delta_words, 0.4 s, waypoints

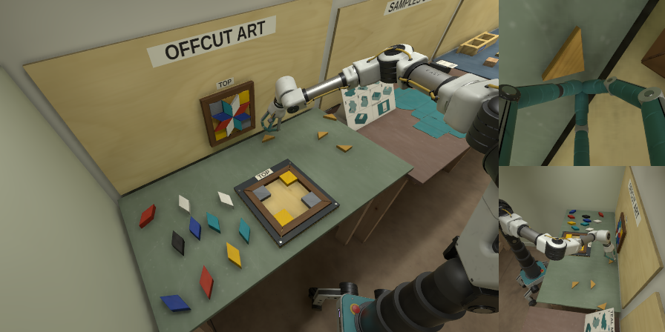R 60 736 944, -22 92 32, -51 -38 77, 0, tips 0 -5 199, 4 4 200, -6 3 200. Base. Camera 788, -4 73 68, 100 5 0

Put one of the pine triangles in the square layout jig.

R right 1 down 5 away 4 tipaway 1 open 1t500504498i494497497m506497498 B500500500
